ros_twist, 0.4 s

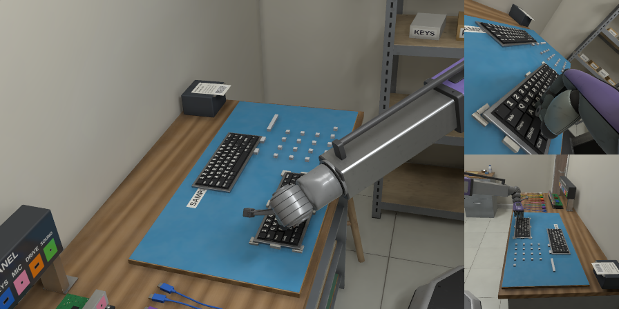R 685 166 35, 3 -22 -97, -16 -96 22, 0, tips 22 45 80, 18 50 119, 6 36 87, -8 31 78, -19 32 71. Base. Camera 735 1167 872, 5 -84 -54, -100 -1 -8

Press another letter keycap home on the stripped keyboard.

twist: {linear: {x: 0.015, y: 0.037, z: 0.033}, angular: {x: 0.00, y: 0.00, z: 0.00}}
gripper: {position: 0.000}
thumb: {thumb_x: 0.000, thumb_y: 0.000, thumb_z: 0.000}
index: {index_x: 0.000, index_y: 0.000, index_z: 0.000}
middle: {middle_x: 0.000, middle_y: 0.000, middle_z: 0.000}
ring: {ring_x: 0.000, ring_y: 0.000, ring_z: 0.000}
little: {little_x: 0.000, little_y: 0.000, little_z: 0.000}
cmd_vel: {linear: {x: 0.000, y: 0.000}, angular: {z: 0.000}}
